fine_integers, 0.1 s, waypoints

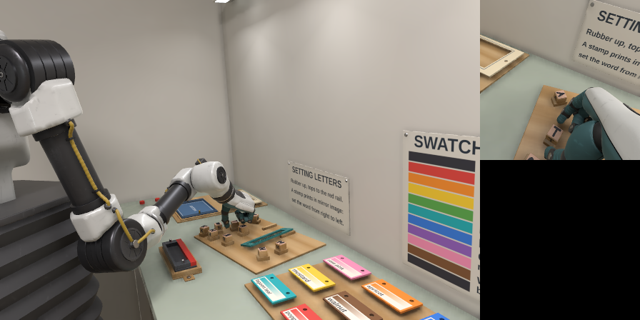R 512 -296 33, 27 31 -91, 76 -65 1, 23, tips 15 20 125, 15 73 125, 6 43 74, -10 40 66, -21 39 60. Base. Camera -433 -726 409, 91 38 -18, 38 -92 -7
51246,-29619,3280,-26437,-12200,-5792,2290,1467,2007,12475,1498,7262,12508,642,4333,7432,-957,4034,6589,-2096,3919,5968,0,0,0

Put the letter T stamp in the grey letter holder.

51129,-29558,3120,-28103,-9114,-6020,1869,1473,2290,12459,1499,7293,12509,639,4337,7446,-962,4052,6591,-2161,3902,5901,12,0,4
